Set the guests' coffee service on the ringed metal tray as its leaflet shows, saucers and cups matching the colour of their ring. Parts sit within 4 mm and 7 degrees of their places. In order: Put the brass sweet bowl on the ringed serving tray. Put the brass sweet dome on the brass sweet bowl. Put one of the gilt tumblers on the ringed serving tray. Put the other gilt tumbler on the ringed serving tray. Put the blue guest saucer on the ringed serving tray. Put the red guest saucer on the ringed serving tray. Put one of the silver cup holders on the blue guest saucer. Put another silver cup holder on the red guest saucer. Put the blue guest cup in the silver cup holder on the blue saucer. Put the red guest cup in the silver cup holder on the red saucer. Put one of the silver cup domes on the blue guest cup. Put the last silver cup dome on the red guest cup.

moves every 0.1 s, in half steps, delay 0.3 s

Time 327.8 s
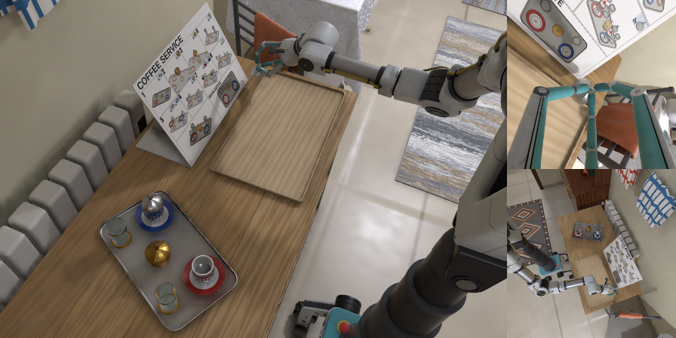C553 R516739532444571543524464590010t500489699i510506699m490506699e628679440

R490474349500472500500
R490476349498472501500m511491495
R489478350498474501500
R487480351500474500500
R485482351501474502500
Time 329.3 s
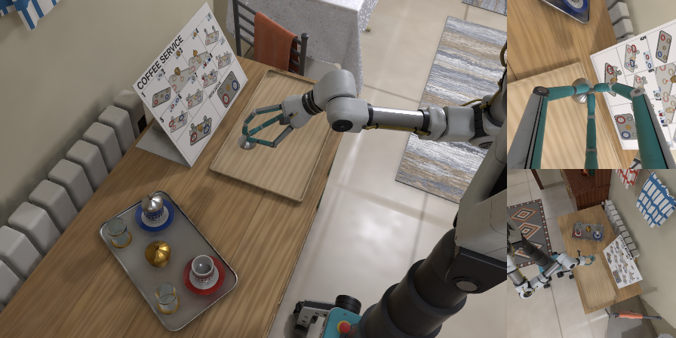C553 R507728444430571508475464590010t500488699i510506699m490505699e647685422

R466492352498470501500
R464492353498470501500
R462492354498470501500
R460494353500472500500
R457494356500472500500
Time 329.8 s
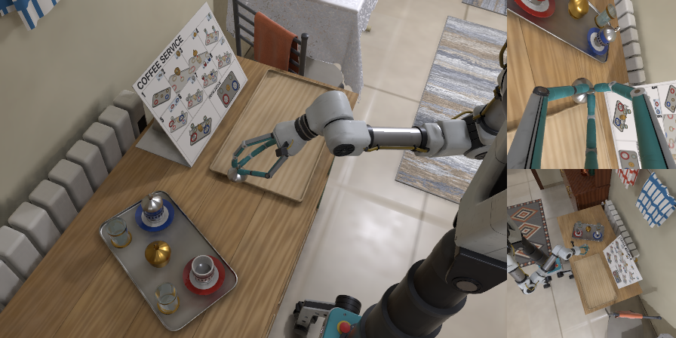C553 R500727414430571495458464584010t500488699i510506699m490505699e640688417

R454496355500472500500e437516475
R453496357500470500500e431514478
R453500364500472500500e430512476
R454502372498472501500
R458504387498476501500
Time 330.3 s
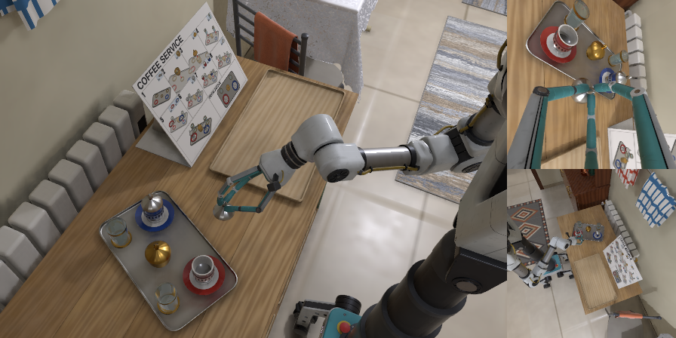C553 R492726386432571482443465574010t500488699i510506699m490505699e628692411

R464506407498480501500
R475510435500486500500i490494496m512492494
R485516461
R494514479
hold
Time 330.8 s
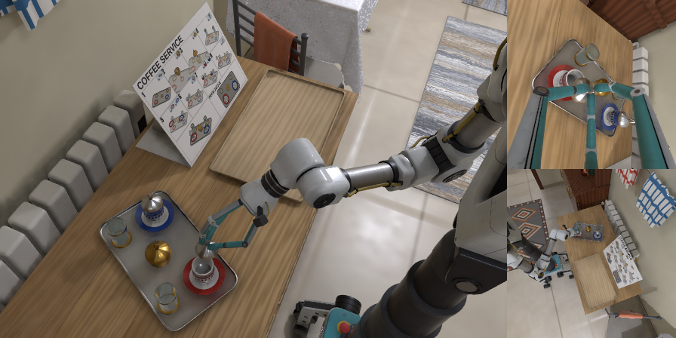C553 R485727364435571471433465565010t500488699i510506699m490505699e618694406

hold
hold
hold
hold
hold
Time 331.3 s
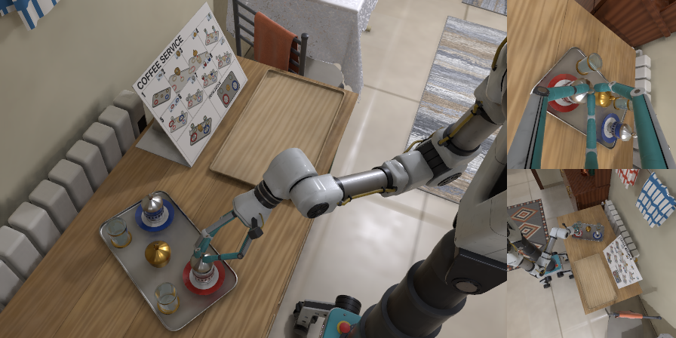C553 R483730359437571469430465563010t500488699i510506699m490505699e615694404

R502500499
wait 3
R500504496504500499500
R499510496507500495500
R499516496
R499518496505500496500
R500516496
R500514496
R501510497
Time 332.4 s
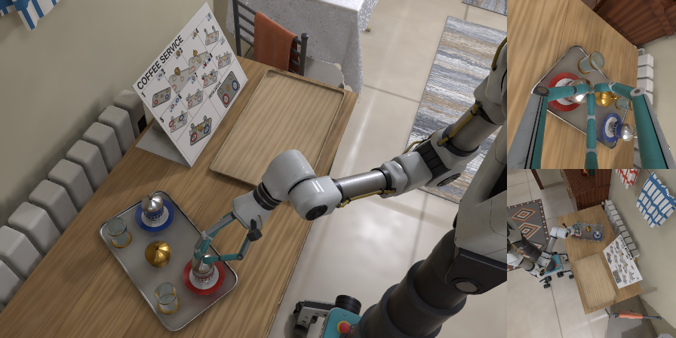C553 R483732359438573471430465562010t500488699i510506699m490505699e614694403

R501508497t500506498i493495497m509494496
Rt500502499i498498499m503498499
Rt500499500i501500500m499500500
Rt500499500i501501500m499501500
Rt500498500i501501500m498501500
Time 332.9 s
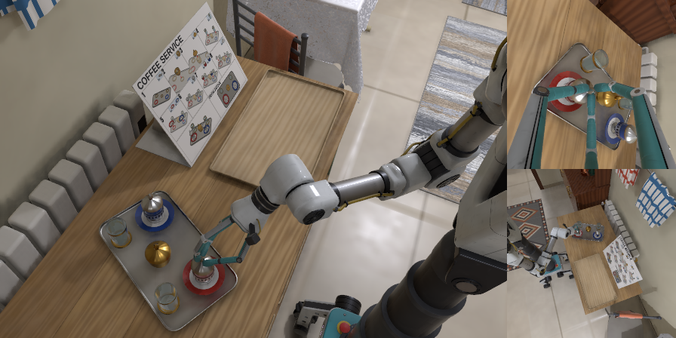C553 R483735359438573471429465562010t500488699i510506699m490505699e614695403

Rt500498500i502501500m498501500
Rt500495500i504503500m496502500
Rm496502500
Ri503502500m497502500
hold
Ri501500500m499501500
